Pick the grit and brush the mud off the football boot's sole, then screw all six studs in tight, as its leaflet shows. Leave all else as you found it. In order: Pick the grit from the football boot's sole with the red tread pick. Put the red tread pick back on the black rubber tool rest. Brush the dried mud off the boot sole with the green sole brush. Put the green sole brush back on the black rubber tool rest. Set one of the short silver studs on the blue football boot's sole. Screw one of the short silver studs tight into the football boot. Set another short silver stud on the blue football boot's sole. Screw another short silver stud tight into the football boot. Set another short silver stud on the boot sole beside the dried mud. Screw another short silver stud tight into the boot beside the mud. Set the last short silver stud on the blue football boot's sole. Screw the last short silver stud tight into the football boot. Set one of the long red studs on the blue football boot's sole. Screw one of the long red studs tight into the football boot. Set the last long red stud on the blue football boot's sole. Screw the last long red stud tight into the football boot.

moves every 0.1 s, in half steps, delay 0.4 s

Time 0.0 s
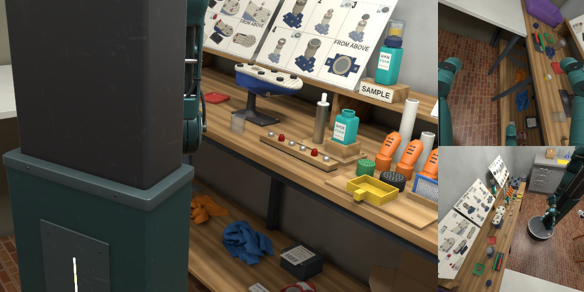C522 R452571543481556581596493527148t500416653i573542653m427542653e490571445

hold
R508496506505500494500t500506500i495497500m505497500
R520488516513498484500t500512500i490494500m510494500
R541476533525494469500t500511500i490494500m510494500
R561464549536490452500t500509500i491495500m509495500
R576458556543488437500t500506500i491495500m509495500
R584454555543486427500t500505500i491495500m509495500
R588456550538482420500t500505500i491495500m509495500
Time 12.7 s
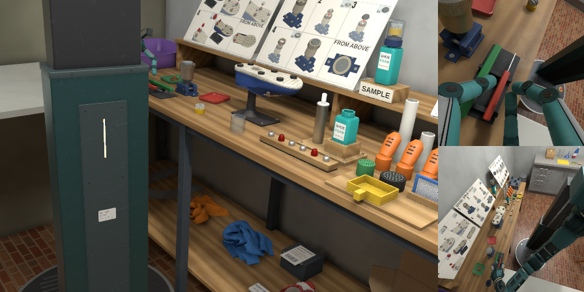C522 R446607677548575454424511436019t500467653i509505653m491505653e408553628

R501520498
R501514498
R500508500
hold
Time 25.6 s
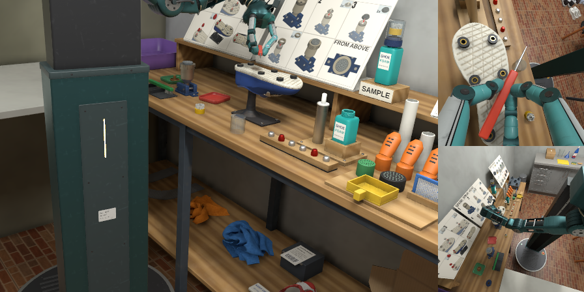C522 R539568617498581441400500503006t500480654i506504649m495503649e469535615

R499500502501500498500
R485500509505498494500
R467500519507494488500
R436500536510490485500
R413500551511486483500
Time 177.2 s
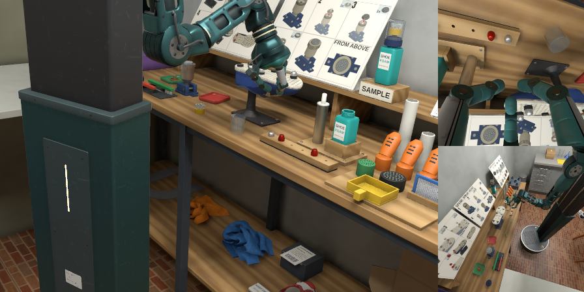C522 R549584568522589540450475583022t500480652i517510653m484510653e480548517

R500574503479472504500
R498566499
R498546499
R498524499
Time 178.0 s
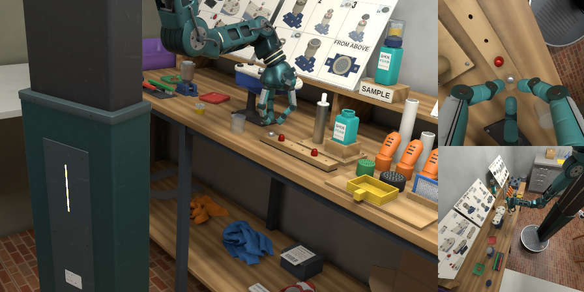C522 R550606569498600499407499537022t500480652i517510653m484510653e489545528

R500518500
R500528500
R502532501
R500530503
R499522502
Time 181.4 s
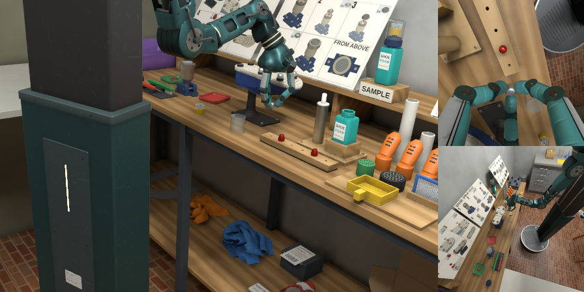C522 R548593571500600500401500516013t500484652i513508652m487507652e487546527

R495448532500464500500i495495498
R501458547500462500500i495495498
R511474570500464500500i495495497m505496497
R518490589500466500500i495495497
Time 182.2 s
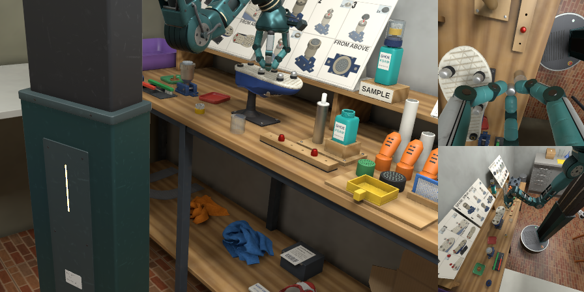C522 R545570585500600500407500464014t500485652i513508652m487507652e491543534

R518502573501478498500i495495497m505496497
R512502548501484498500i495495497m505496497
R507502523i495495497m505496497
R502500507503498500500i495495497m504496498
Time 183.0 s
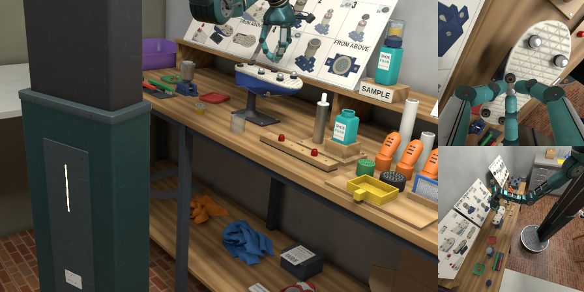C522 R554571617500600499426499432013t500485652i513508652m487507652e503529554

R500520500i495495497m505496497
R500524500i495495497m504496498
R500524500i495495497m504496498
R500522500i495495497m504496498
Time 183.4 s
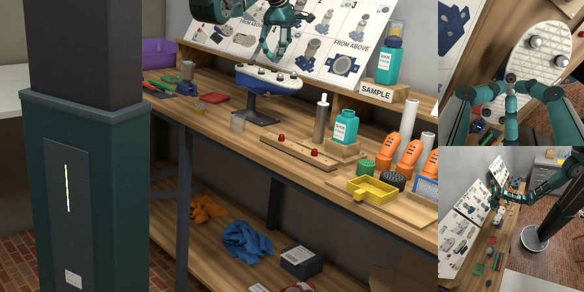C522 R554571617500600500426500433014t500485652i513508652m487507652e503530554

R500518500i495495497m504496498
R500512500i495495497m504496497
R500508500i495495497m504496497
Ri495495497m505496497
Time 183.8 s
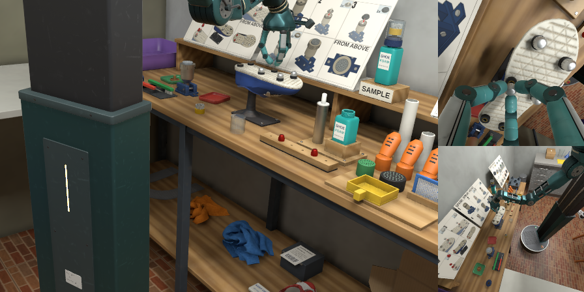C522 R554576617500600500426500433014t500485652i513508652m487507652e503530553

R500504500500508500500i495495497m505496497
R500506500499546504500i495495497m505496497
R500506500495590509500i495495497m505496497
R502506501496614512500i495495497m505496497
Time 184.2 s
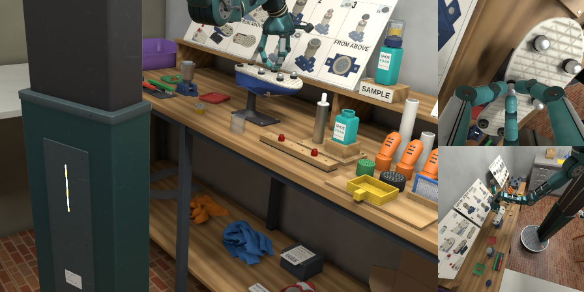C522 R554578617500600500426500433013t500486652i513508652m487508652e502531553

R502506501497618510500i495495497m505496497
R500506500500618510500i495495497m505496497
R501506498500620510500i495495497m505496497
R501506498502620510500i495495497
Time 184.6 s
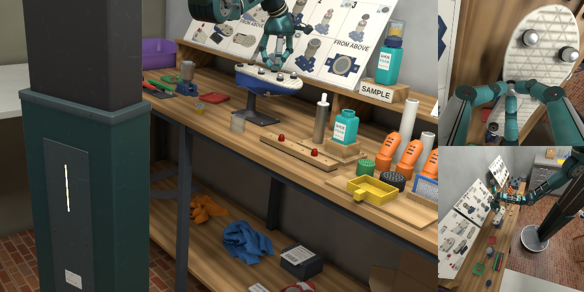C522 R554578617497600500409497459013t500485652i513507652m487508652e503528556

R500504497505618509500i495495497
R498504499508618509500i495495497m505496498
R498506499509620508500i495495497m505496498
R498504499509620505500i495495497m505496498
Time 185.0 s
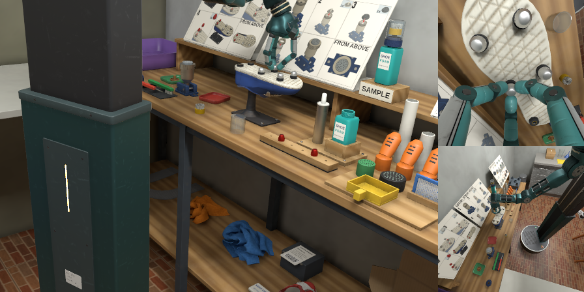C522 R554578617491599506409489541013t500485651i513508652m487508652e508517566

R497504500507620503500i495495497
R496504502504618501500i495495497
R497504503502618501500i494495497
R497504503500618503500i495495497
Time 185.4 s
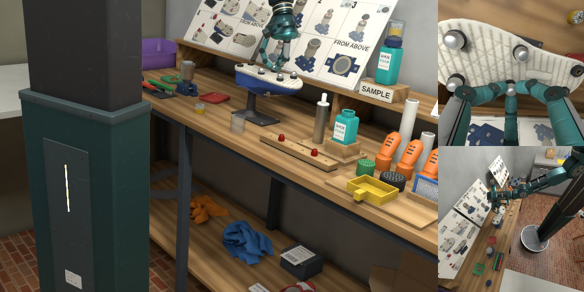C522 R554579617495598518471481594013t500485651i513508652m487507652e514506571

R499504504500618503500i495495497
R501504506501618506500i495495497
R502504504501620506500i495495497
R502504504501620508500i495495497
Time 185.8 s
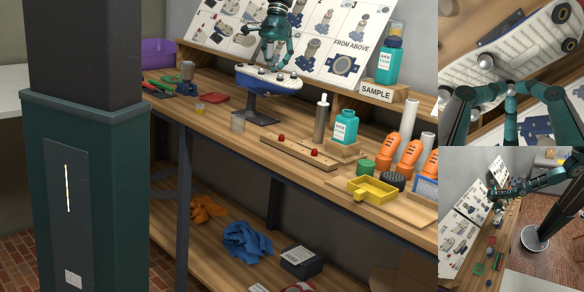C522 R554579617512597519550477583013t500485651i513508652m487507652e517505570

R505504504501620508500i495495497
R505504504504618508500i495495497
R503504503505618504500i495495497
R504504501505618504500i495495498
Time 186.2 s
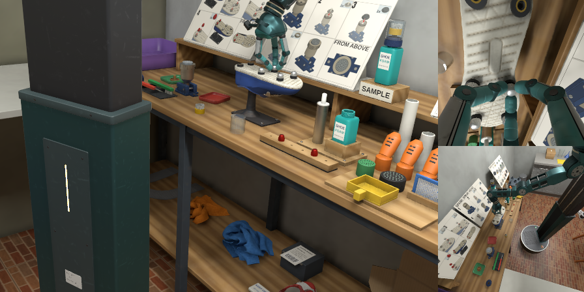C522 R553579617520598501598480507013t500485652i513508652m487507652e518506567

R504504501505620504500i495495498
R504504501504620501500i495495497
R503504500503618500500i495495497
R504504498503618500500i495495498
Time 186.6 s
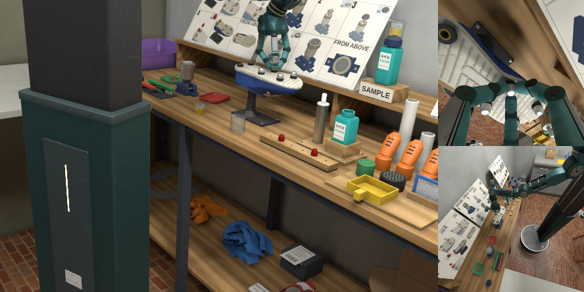C522 R553579617513599490577484439013t500485652i513508652m487508652e517513563

R504504498504610498500i495495498
R503504500503572497500i495495498
R500504500501530498500i495495497
Ri495495497
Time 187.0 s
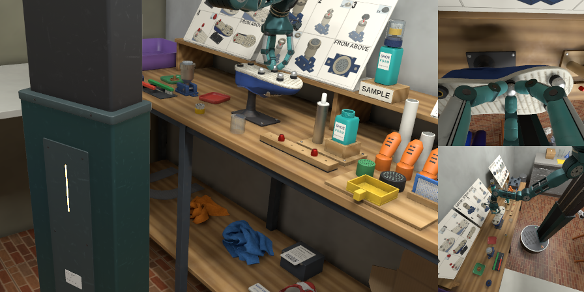C522 R554579617500599486505486401013t500485652i513508652m487508652e512522558

Ri495495497
Rt500504498i496496498m504497498
Rt500501499i499499499m501499499
R501504498500498500500t500499500i501500500m499500500
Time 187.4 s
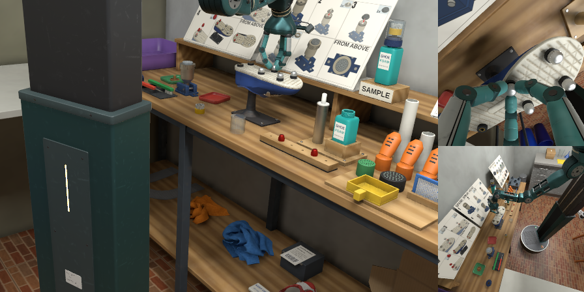C522 R554579618494599490454488412013t500485652i513508652m487508652e508525556

Rt500498500m499501500
R501504498497490500500t500498500i501501500m498501500
R500502500494452501500t500498500i502501500m498501500
R499500502493412502500t500496500i504503500m496502500
R499500502496392502500t500496500
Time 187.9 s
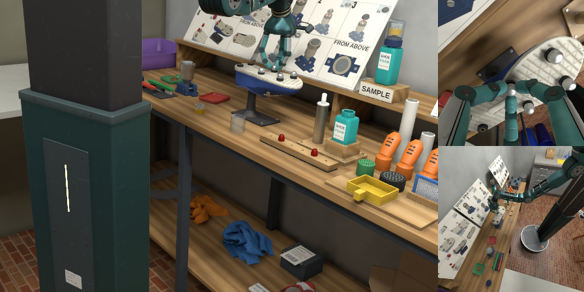C522 R554579618495599490455488412015t500484652i514508652m486508652e508525556

R499500502497384500500i503502500
R499500502498382499500
R500498500500382500500
R498500499500384500500
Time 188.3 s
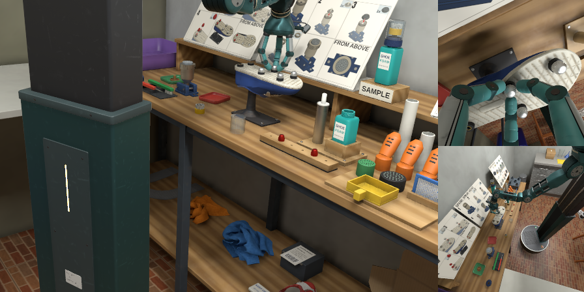C522 R554579617499599484495484401023t500480652i517510652m483510652e512521558

R498500499500384497500
R498500499498382496500
R500500497498382496500t500499501m499500500
R498500496499384494500
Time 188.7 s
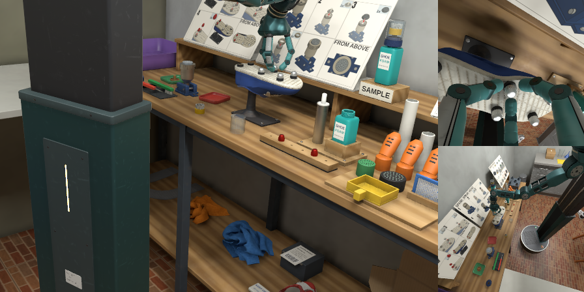C522 R554580617511599487563483424027t500478652i519511652m481511652e515515561

R498500496499384494500
R500500497500382497500
R503500497500382497500t500498501
R503502497500384500500
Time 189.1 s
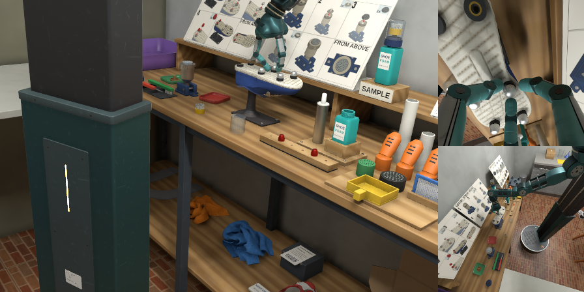C522 R554579617520598500598480497027t500479652i519511652m481511652e519506567

R501502498498384499500
R504502501496382499500
R502502501496382499500t500498501
R503500503496382499500
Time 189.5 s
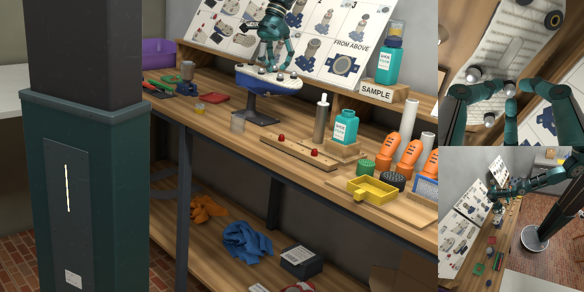C522 R554579617513597518559477578027t500479652i519511652m481511652e517504570

R502502504495382496500t500499500
R503502505497382495500
R502500504498384496500
R500500503500384497500
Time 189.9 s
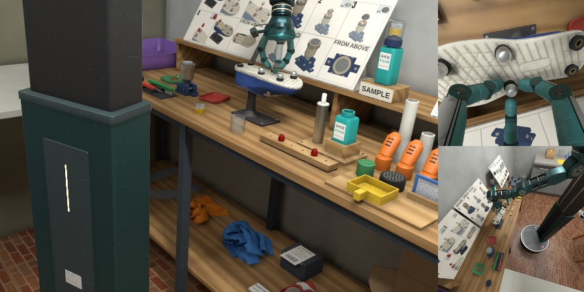C522 R554579617498598521491479597028t500478653i519511652m481511652e516504571

R499500502500384497500
R499500502500382497500t500501500
R499500502501382498500
R500500500501384498500
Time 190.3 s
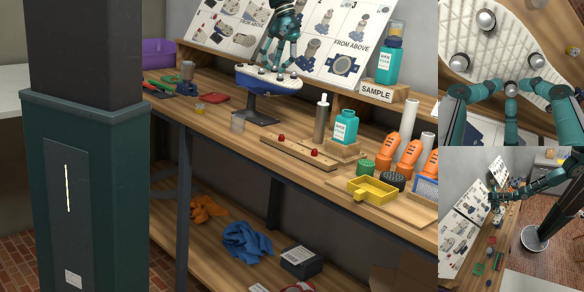C522 R554579617486598510420482558028t500477653i519511652m481511652e511513568

R500500500501392498500
R502500501501430498500
R502500501501472498500
hold
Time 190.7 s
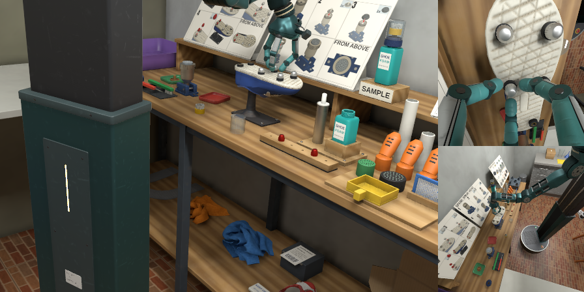C522 R554579618484599496404484479028t500478653i519511652m481511652e508520562

hold
Rt500503500i498499500m502499500
Rt500505500i493496500m507496500
Rt500505500i492495500m504498500
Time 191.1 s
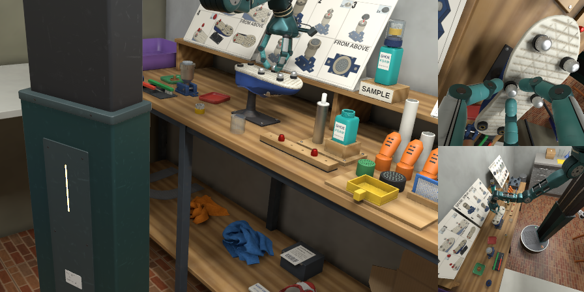C522 R554579618489599490427485433028t500478653i519511652m481511652e508523559

Rt500505500i496498500m505497500
Rt500505500i500500499m504497500
Rt500503499i496498498m505497498
R500500500t500505496i491495495m508495495
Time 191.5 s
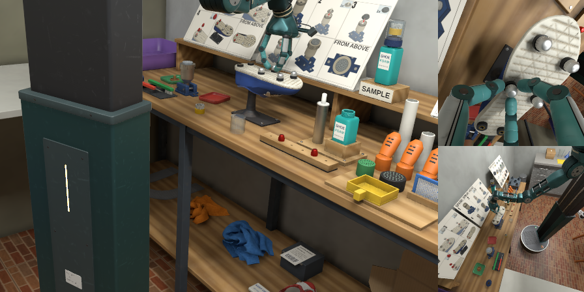C522 R554579618489599490427485433018t500482653i514508653m485509653e508523559

Rt500506496i489494495m509495494
R500500500500508500500
R501498498502546501500
R501498498500590503500
R500498497499612502500m510495495
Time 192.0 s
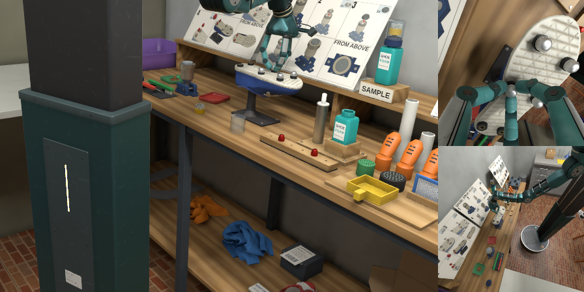C522 R554579618489599490427485433014t500485652i514508652m487508653e508523559

R500498497499618502500t500507496i490494494m511494494
R498498499500618500500t500509496i488493494m512493493
R498498499500618500500i488493493m513493493
R498498499500618503500
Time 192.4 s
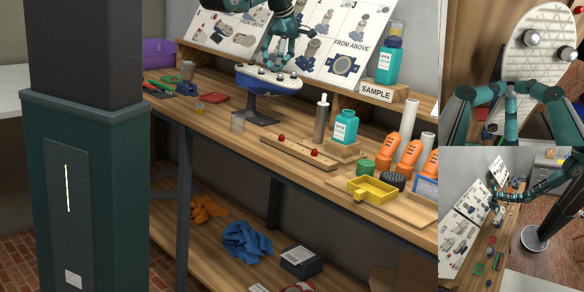C522 R554579617484599496406484469013t500485652i513507652m487508652e508521561

R498498499502618504500
R498498499503618503500
R498498499503616503500
R497498500506616502500
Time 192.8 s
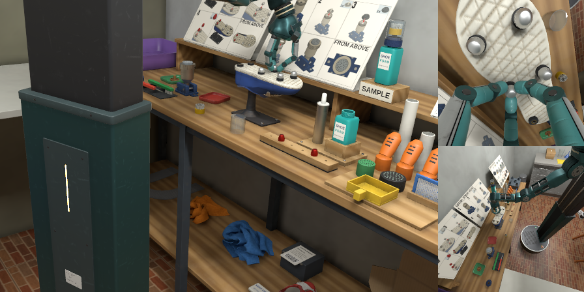C522 R554580617485599508410483541013t500485652i513507652m487508652e509516565

R497498500506618502500
R499500502504618501500
R497500503504618501500
R499498504502618501500
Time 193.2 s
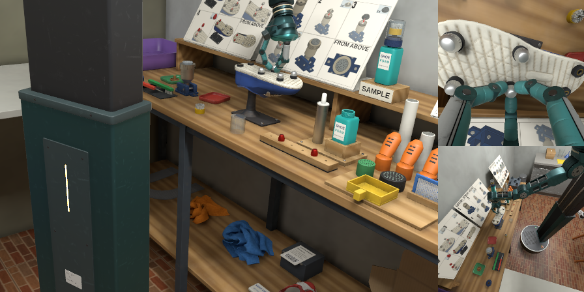C522 R554580617497598520481480596013t500485652i513507652m487508652e515506570

R499498504500616503500
R502498504502618504500
R502498504502618504500
R502498504502618504500
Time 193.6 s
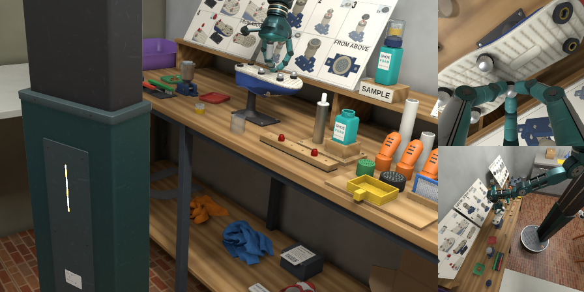C522 R553580617512598518551478583013t500485652i513507652m487508652e517504570

R503498503503618505500
R503498503505618504500
R504498501503618503500
R504498501504618501500
